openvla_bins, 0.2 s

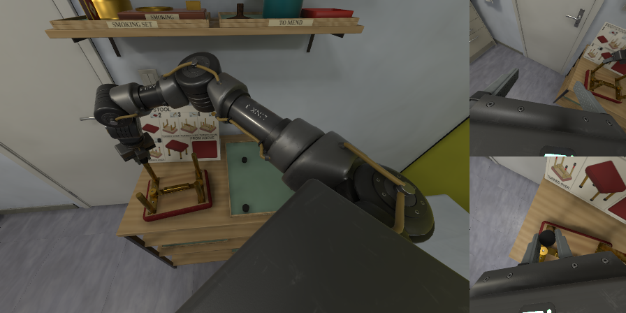R -370 10 634, -24 48 84, 71 -50 49, 29. L -574 166 146, -39 -10 91, 90 -24 36, 110. Base. Head -41 46. Camera 1486, 0 -69 -72

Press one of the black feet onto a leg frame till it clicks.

128 130 131 128 128 128 0 128 128 128 128 128 128 255 128 128 128 128 128
